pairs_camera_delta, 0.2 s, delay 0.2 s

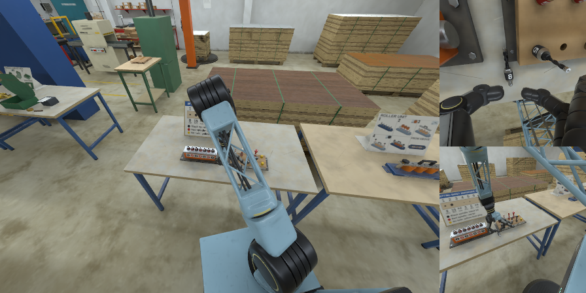R 53 137 1063, 11 84 54, 96 6 -29, 29, tips 0 -27 158, 30 122 159, 0 25 160, -30 122 159. Camera 908, 0 -71 -71

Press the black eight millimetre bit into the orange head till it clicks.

position x=+0 y=+10 z=+12 rotation rx=+0.0 ry=+0.4 rz=+0.4 grip=-1 thumb thumb_x=+0 thumb_y=+0 thumb_z=+0 index index_x=+0 index_y=+4 index_z=-4 middle middle_x=+0 middle_y=+0 middle_z=-1 ring ring_x=+0 ring_y=+3 ring_z=-3
